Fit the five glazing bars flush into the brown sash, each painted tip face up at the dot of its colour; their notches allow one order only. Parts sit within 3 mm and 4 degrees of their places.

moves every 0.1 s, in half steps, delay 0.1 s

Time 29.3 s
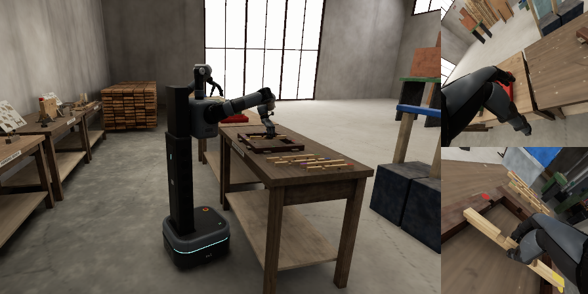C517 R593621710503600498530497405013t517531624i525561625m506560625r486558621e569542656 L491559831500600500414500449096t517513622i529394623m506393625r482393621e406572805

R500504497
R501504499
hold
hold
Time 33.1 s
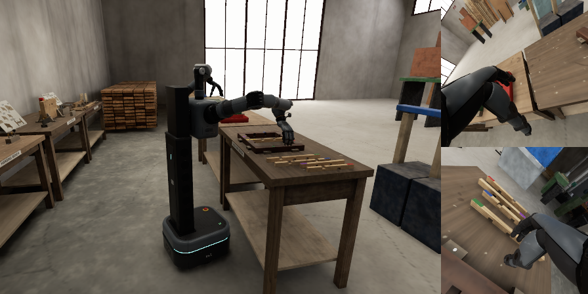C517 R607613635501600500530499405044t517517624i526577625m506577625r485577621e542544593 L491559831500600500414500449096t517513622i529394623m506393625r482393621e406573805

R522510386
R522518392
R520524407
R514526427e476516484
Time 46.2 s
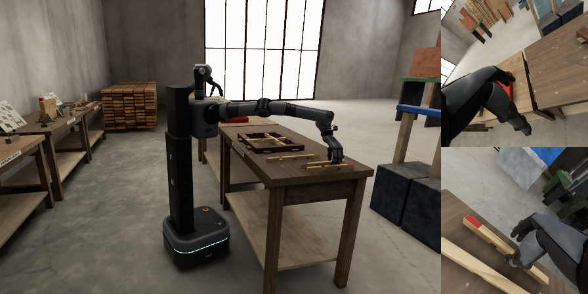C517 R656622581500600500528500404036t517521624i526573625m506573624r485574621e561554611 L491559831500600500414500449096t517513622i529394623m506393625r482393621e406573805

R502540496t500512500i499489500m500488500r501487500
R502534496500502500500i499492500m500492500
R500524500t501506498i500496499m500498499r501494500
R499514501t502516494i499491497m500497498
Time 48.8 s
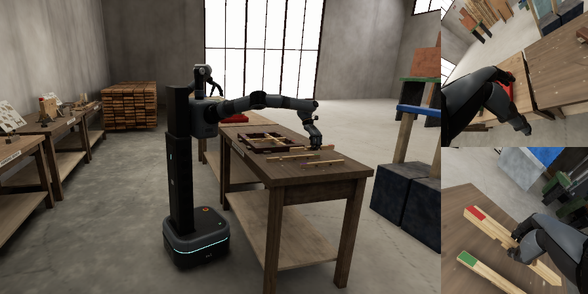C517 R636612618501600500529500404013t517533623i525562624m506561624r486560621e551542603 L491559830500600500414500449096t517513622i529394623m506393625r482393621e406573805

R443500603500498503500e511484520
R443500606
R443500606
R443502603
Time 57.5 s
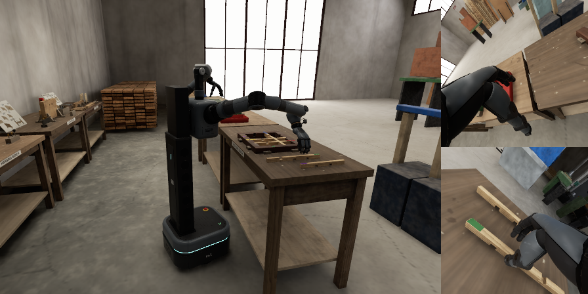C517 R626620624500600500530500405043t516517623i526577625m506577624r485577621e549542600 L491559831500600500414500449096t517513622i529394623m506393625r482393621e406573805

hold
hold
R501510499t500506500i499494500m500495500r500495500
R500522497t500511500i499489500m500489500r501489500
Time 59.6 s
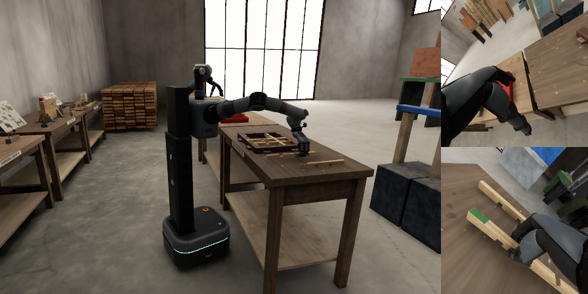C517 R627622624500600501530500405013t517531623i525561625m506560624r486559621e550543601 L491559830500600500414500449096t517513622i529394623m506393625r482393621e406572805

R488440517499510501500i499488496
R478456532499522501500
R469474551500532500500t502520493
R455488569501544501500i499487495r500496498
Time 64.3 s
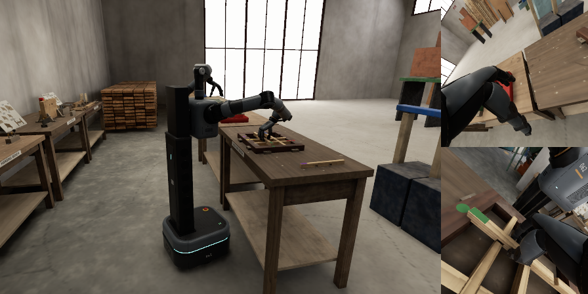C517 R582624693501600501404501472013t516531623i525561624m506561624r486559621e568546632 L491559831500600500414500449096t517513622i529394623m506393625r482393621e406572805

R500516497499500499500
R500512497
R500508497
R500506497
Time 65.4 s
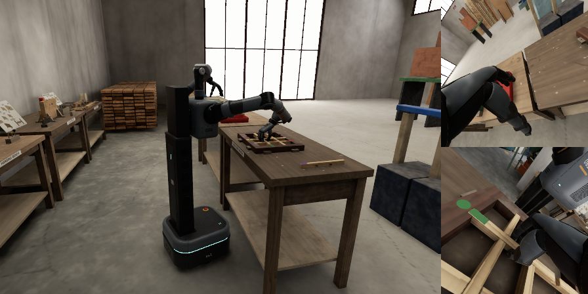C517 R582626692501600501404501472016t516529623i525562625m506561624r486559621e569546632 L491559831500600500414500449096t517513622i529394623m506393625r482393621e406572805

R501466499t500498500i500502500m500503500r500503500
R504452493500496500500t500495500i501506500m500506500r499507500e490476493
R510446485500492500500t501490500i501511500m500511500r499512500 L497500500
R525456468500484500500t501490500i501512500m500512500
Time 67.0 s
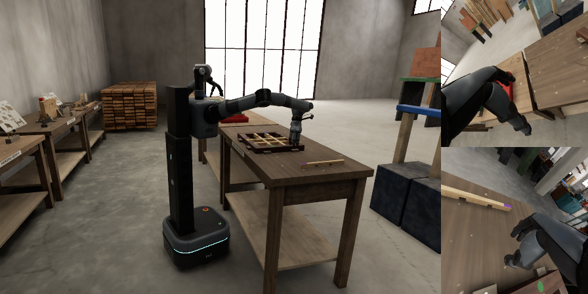C517 R624612633499600501472501404044t517517623i526577625m506577624r485577621e559541613 L491559831500600500414500449096t517513622i529394623m506393625r482393621e406573805

R577504398500450497500
R575512399500450497500
R571520403497452497500
R561526419497458497500
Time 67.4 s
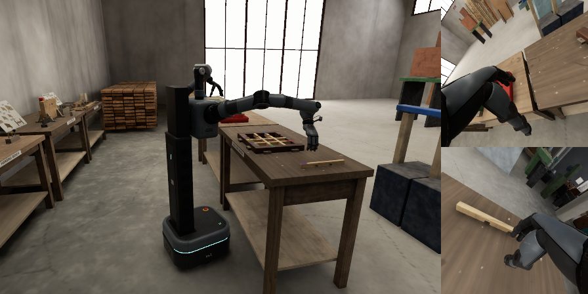C517 R640614611499600501508501400044t517517623i526577625m506577624r485577621e557544608 L491559831500600500414500449096t517513622i529394623m506393625r482393621e406573805

R549528435500468497500
R535522456500478497500
R522512474500486497500e503502503 L500500500
R510506490
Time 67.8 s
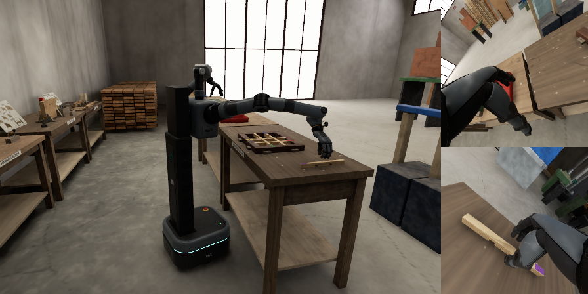C517 R649619598499600500529501404044t517517623i526577625m506577624r485577621e557546608 L491559830500600500414500449096t517513622i529394623m506393625r482393621e406573805

hold
hold
hold
hold
hold
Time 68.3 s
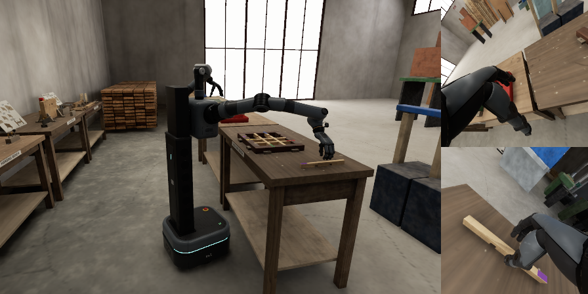C517 R650620597500600500531500405044t517517623i526577625m506577624r485577621e557546608 L491559831500600500414500449096t517513622i529394623m506393625r482393621e406572805

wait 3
R501510499500498500500t500506500i499494500m500495500r500495500
R500522497t500511500i499489500m500490500r501489500
R502534496t500512500i499488500m500489500r501489500
R502542496t500510500i499488500m500489500r501489500
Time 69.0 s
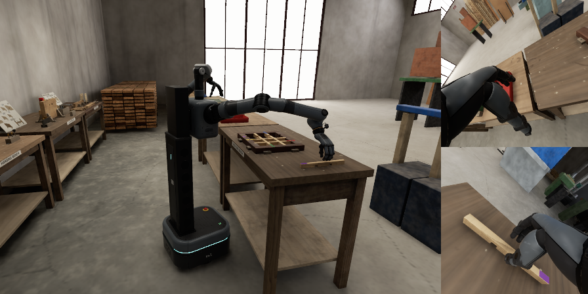C517 R650623597500600500532500405029t517524623i526569625m506570624r485570621e558548608 L491559831500600500414500449096t517513622i529394623m506393625r482393621e406572805

R500536497t500509500i499494500m500490500
R500524500t500502500i499494499m500496500
R499512501t500499500i500497499m500501500r500495500
Rt501510497i499492498m500499499r501494500
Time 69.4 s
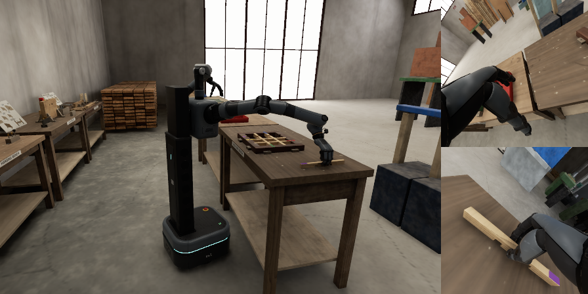C517 R650629596500600500532500405015t517529624i525562625m506561625r486561621e559550609 L491559831500600500414500449096t517513622i529394623m506393625r482393621e406572805

R500502500t502521493i499488496m500495498
Rt503526490i499485495m500493498r500497499
Ri499486495m500495498r500495498
Ri499485495m500494498
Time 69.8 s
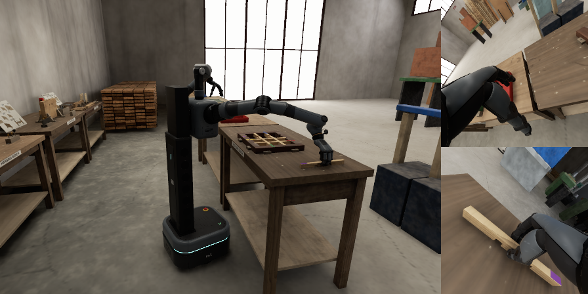C517 R650630596500600500532500405013t517531623i525560625m506560624r486558621e559550609 L491559831500600500414500449096t517513622i529394623m506393625r482393621e406572805

Rt503523492r500496498
R500500500t503522492i499486495m500495498
R500492500t502521493
R500482500t502519494i499488496r500497499
R500462500t502518494m500496498
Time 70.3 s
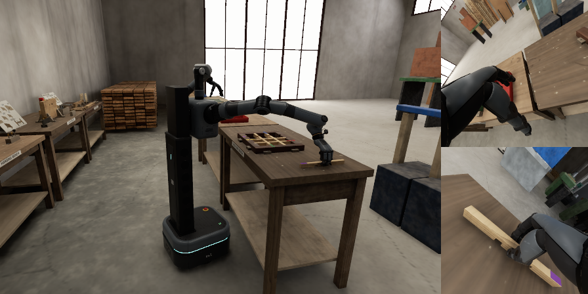C517 R650629596500600500532500405013t517531623i525560625m506560624r486558621e559549609 L491559830500600500414500449096t517513622i529394623m506393625r482393621e406572805

R500444500t502517494i499489496r500498499
R496436507t502517495m500497499
R491440517
R483456535t502518494
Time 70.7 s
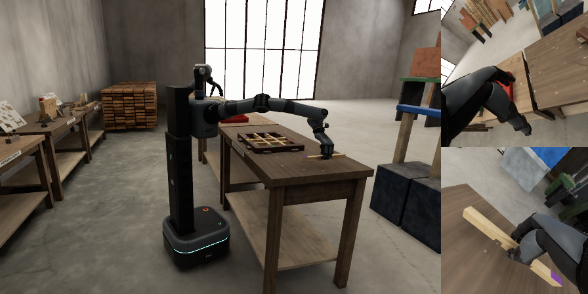C517 R650617597500600500532500405013t517531623i525560625m506560624r486558621e556545606 L491559830500600500414500449096t517513622i529394623m506393625r482393621e406572805

R474472554
R465486577
R457496592
R451500600e501484510
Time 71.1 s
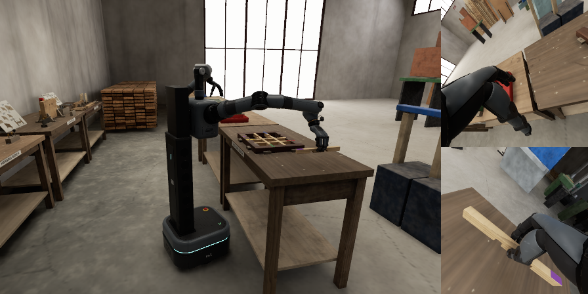C517 R644612611500600500532500405013t517531623i525560625m506560624r486559621e554542605 L491559830500600500414500449096t517513622i529394623m506393625r482393621e406572805

R450500604
R450498607
R450500607
R450500604
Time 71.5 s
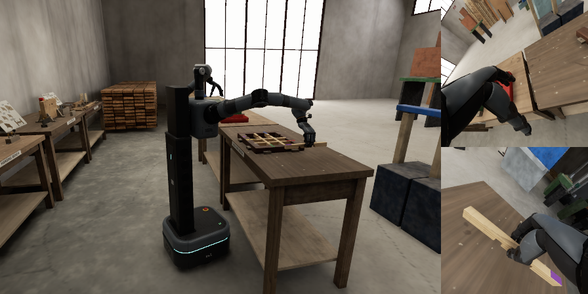C517 R633612635501600500532500405013t517531623i525560625m506560624r486559621e555539609 L491559831500600500414500449096t517513622i529394623m506393625r482393621e406572805

R450500604500502500500
R448500606e522484550
R450500607e524484557
R450500607e523488560
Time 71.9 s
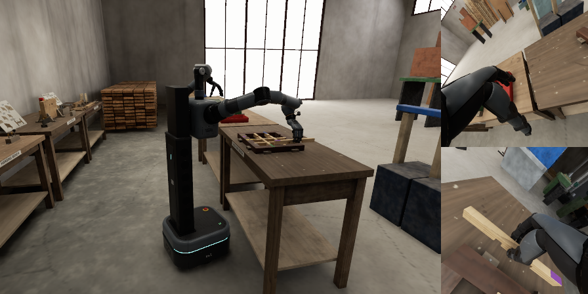C517 R622612658501600500531500405013t517531623i525560625m506560624r486559621e560536620 L491559830500600500414500449096t517513622i529394623m506393625r482393621e406572805

R450502604m500496498
R450500604
R450500604
R450500604
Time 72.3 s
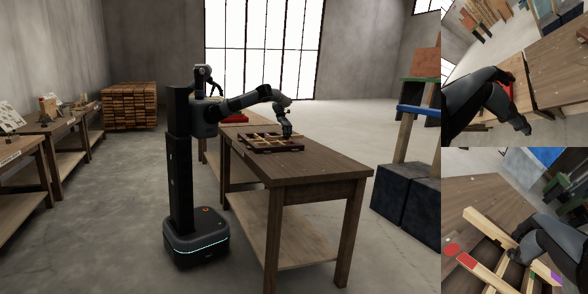C517 R611612682501600500531500405013t517531623i525560625m506560624r486559621e565535634 L491559830500600500414500449096t517513622i529394623m506393625r482393621e406572805

R450500604
R448500606e506500588
R450500604501502501500
R451504603
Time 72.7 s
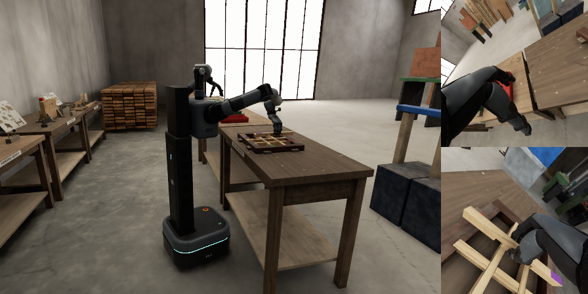C517 R600612705501600500530500405013t517531623i525560625m506560624r486559621e567536654 L491559831500600500414500449096t517513622i529394623m506393625r482393621e406572805

R454510598
R460512584
R468514565
R479510545
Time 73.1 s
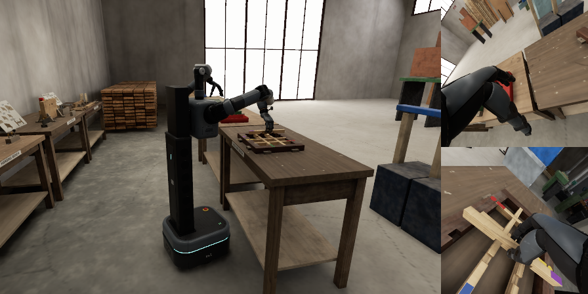C517 R591614726501600500530500404013t517531623i525560625m506560624r486559621e565540670 L491559831500600500414500449096t517513622i529394623m506393625r482393621e406572805

R488506525
R494502511
hold
hold
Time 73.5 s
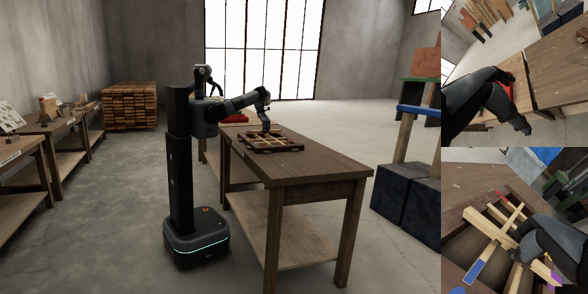C517 R588616731501600501530500405013t517531623i525560625m506560624r486559621e564542674 L491559831500600500414500449096t517513622i529394623m506393625r482393621e406572805

hold
hold
hold
R500498497
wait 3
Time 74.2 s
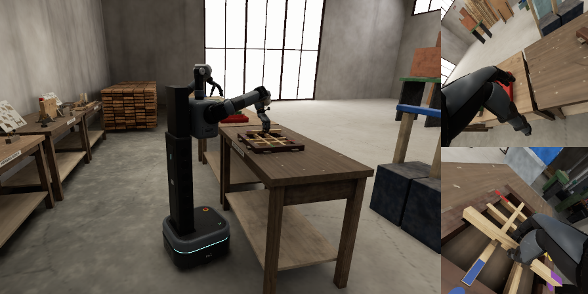C517 R588615731501600501530501405013t517531623i525560625m506560624r486559621e564541673 L491559831500600500414500449096t517513622i529394623m506393625r482393621e406573805

R500506500497500500500
R500512503
R500514503497502500500
R500514500
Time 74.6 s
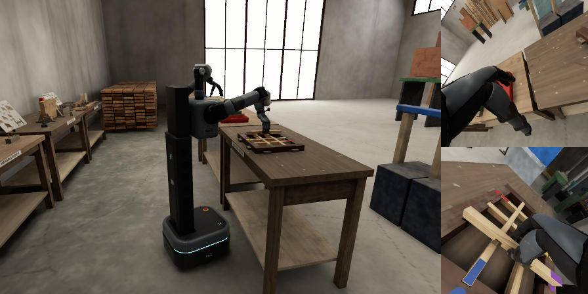C517 R588617731501600499529499404013t517531623i525560625m506560624r486559621e564543675 L491559831500600500414500449096t517513622i529394623m506393625r482393621e406573805

R500514497
R502510496
R503506497
R503504497
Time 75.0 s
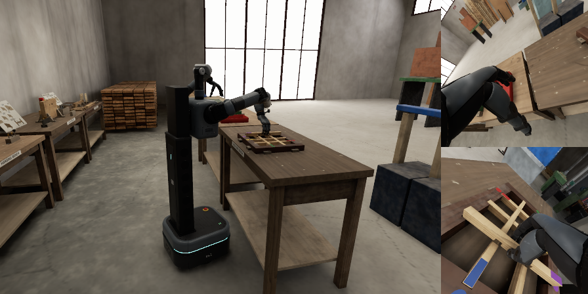C517 R589620730501600499529499404013t517531623i525560625m506560624r486559621e565544675 L491559831500600500414500449096t517513622i529394623m506393625r482393621e406572805

R504504499499500499500
R504502502500500497500
R501502504500502497500
R501504504
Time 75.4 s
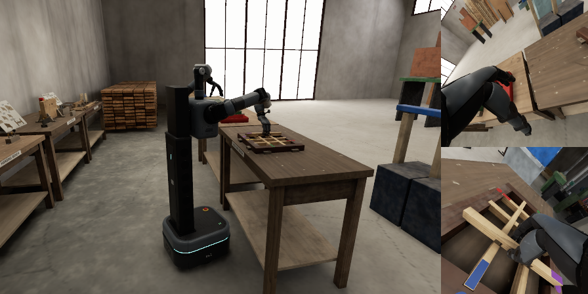C517 R589620731502600498529498404013t516531623i525560625m506560624r486559621e564544676 L491559830500600500414500449096t517513622i529394623m506393625r482393621e406572805

R501508501
R500510500501500499500t503519494m500495498
hold
R501502499
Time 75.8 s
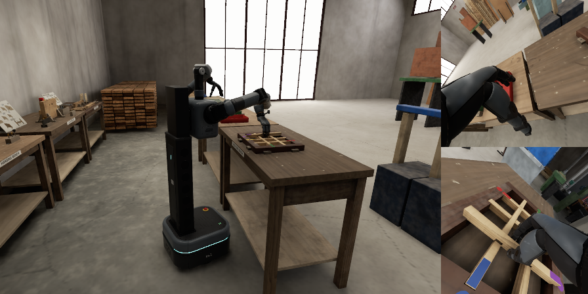C517 R589622731503600499528498404013t516531623i525560625m506560624r486559621e565545676 L491559831500600500414500449096t517513622i529394623m506393625r482393621e406573805

hold
hold
R501508499
R501514499
R500518500500498500500
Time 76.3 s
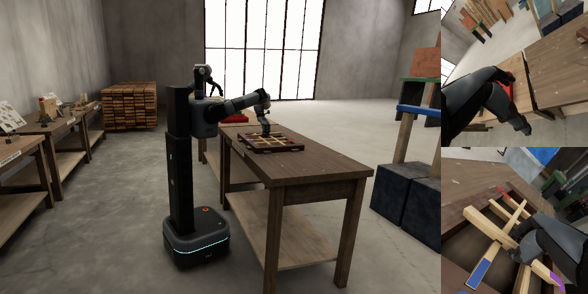C517 R589623731503600499528498404013t516531623i525560625m506560624r486559621e565546676 L491559831500600500414500449096t517513622i529394623m506393625r482393621e406572805

R501518501
R503514500
R501508499
hold
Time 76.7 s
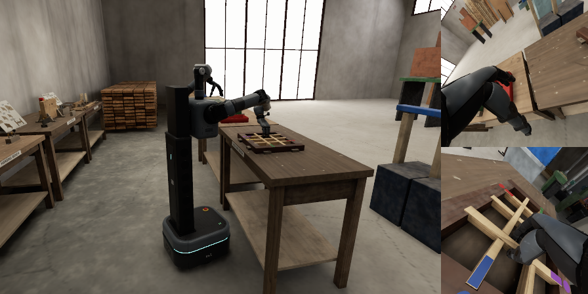C517 R589626731503600499529498404013t517531623i525560625m506560624r486558621e565547677 L491559831500600500414500449096t517513622i529394623m506393625r482393621e406572805

hold
Rt502515496i499492498m500497499
R501500499t501505499i500497499m500499500r500499500
R501498499t500499500i500501500m500501500r500501500
R500496500t500499500i500501500m500501500r500502500
R500484500t500499500i500502500m500502500r500502500
R500466500t500498500i500502500m500503500r500503500
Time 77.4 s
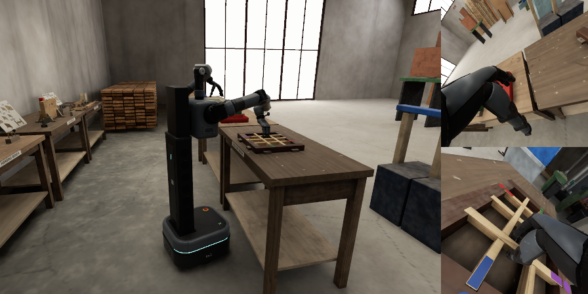C517 R589625731503600499529498404017t516528624i525562625m506561624r486560621e565546676 L491559831500600500414500449096t517513622i529394623m506393625r482393621e406573805

R496446498t500495500i501507500m500506500r499507500
R492432497t500490500i501512500m500511501r499512500e490458490
R483422494t500490500i501512500m500513501e478436491
R475418491m500509500r499510500e468424492
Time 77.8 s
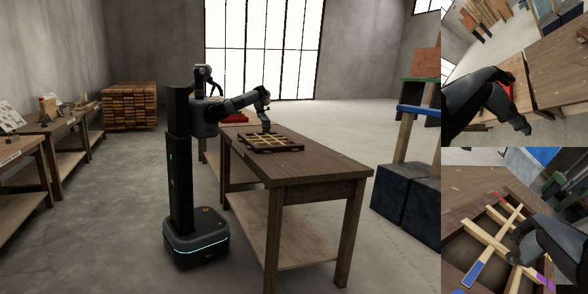C517 R587611730503600499529498404037t516520624i526573625m506572625r485571621e562537674 L491559831500600500414500449096t517513622i529394623m506393625r482393621e406572805

R468420489e472436485
R466432488e476448484
R475452491m500501500e478458491
R486468494e482472495
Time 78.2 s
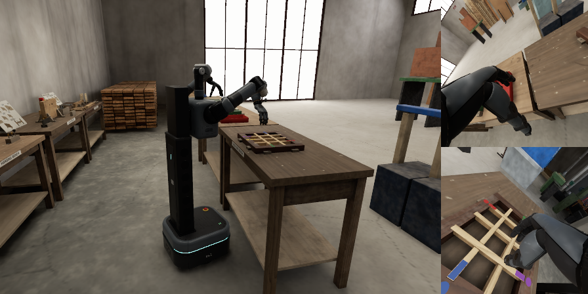C517 R581596728503600500529499404044t516516624i526577625m506577624r485577621e556524671 L491559830500600500414500449096t517513622i529394623m506393625r482393621e406572805

R492484497e493488498
hold
hold
hold
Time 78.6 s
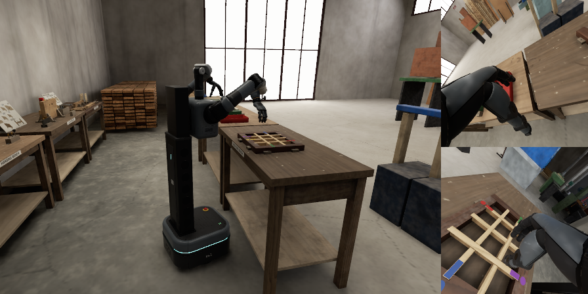C517 R580594727503600499529498404044t516516624i526577625m506577624r485577621e555522670 L491559831500600500414500449096t517513622i529394623m506393625r482393621e406572805

hold
hold
hold
hold
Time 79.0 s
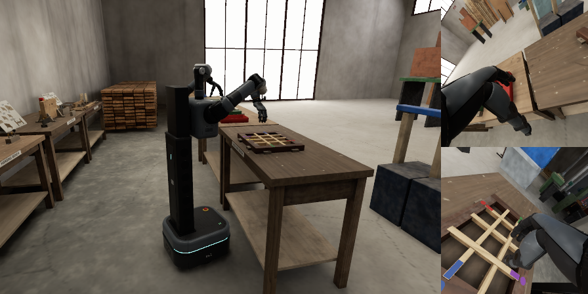C517 R580594728503600499529498404044t516516624i526577625m506577624r485577621e555522670 L491559831500600500414500449096t517513622i529394623m506393625r482393621e406572805

hold
hold
hold
hold
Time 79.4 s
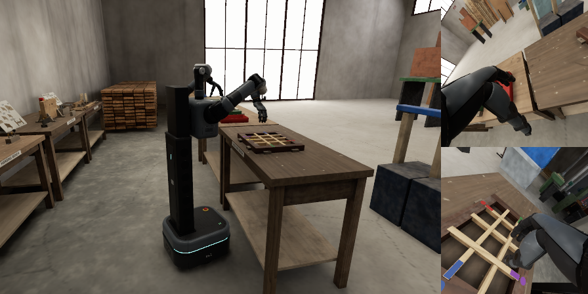C517 R580594727503600499529498404044t516516624i526577625m506577624r485577621e555522670 L491559831500600500414500449096t517513622i529394623m506393625r482393621e406572805

done
